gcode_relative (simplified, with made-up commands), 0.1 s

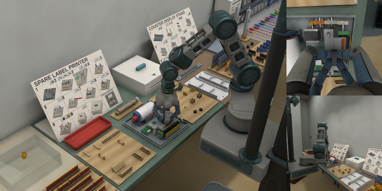R 371 126 70, 0 0 -100, -66 75 0, 19, tips 0 -19 156, 19 0 156, 0 19 156, -19 0 156. Base. Camera -374 1217 1130, 51 -64 -58, -77 -64 2

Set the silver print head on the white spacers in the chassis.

G91 G1 X0.1 Y0.0 Z-1.9 A0.0 B0.0 C0.0 S4.0
